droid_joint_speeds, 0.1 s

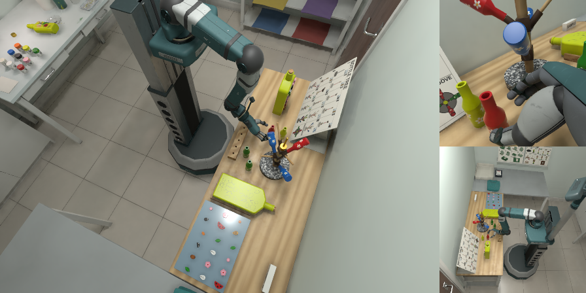R joints 13 94 106 -80 65, 510 -67 68, 68 40 -61, 51 -86 0, 51, tips 16 14 125, 21 79 126, 4 80 125. Torso joints 858. Base. Camera 578 -658 1163, -21 34 -91, 91 42 -6

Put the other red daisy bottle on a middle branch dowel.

[-0.09, 0.14, -0.31, 0.17, 0.00, 0.47, 0.000, 0.000, 0.000, 0.000, 0.000, 0.000, 0.000, 0.000, 0.000, 0.000, 0.000, 0.000, 0.00]
